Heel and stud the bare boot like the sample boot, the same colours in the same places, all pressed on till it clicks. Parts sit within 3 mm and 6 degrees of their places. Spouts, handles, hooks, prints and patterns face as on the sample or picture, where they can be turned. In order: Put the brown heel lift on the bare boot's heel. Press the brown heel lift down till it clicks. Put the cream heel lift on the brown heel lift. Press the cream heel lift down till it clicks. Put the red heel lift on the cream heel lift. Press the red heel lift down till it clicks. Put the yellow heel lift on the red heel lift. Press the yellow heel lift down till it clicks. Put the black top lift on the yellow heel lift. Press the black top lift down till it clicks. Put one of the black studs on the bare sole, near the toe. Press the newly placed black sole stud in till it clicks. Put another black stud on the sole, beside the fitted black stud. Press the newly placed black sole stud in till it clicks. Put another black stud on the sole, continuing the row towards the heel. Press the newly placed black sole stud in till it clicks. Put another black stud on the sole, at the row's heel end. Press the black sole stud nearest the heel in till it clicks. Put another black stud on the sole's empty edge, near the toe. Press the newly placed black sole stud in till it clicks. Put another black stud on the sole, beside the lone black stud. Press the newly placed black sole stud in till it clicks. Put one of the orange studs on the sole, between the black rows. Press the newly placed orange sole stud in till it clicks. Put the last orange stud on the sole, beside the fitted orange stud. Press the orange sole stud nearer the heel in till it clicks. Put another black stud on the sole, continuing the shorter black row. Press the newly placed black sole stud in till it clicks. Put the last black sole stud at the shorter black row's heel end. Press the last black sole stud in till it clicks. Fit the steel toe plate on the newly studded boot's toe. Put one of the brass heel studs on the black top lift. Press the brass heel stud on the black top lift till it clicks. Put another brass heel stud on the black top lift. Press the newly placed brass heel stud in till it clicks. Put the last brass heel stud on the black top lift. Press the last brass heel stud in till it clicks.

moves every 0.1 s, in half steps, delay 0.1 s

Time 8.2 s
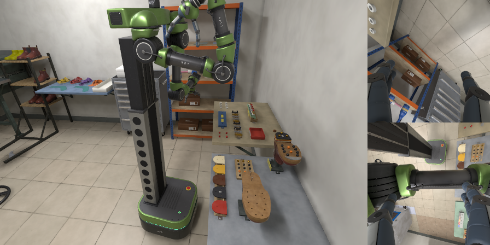C528 R497518492468594508594533487126t500425646i512574647m488574647e543558483 L515668690513588546414533461126t500575645i512426647m488426647e482622596

R493506500515476552500
R496504498517476556500
R499502496517474558500
R504502495517474563500
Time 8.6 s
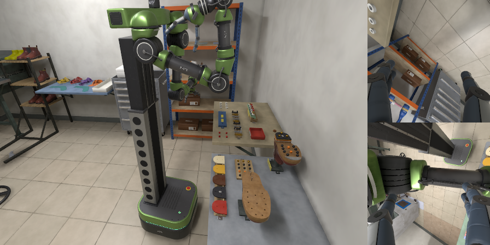C528 R496519492440580509580560503126t500425646i512574647m488574647e538573489 L515668690513588546414533461126t500575645i512426647m488426647e482622596

R510502493518474567500
R519502492520474571500
R528504491519474573500
R535506491519474576500
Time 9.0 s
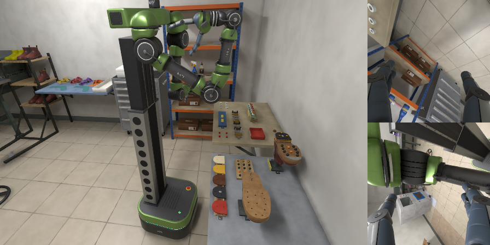C528 R498519491414550505550584521126t500425646i512574647m488574647e527589495 L515668690513588546414533461126t500575645i512426647m488426647e482622596

R544512490517474580500
R554516491516474583500
R563526494515474586500
R572536496515474588500
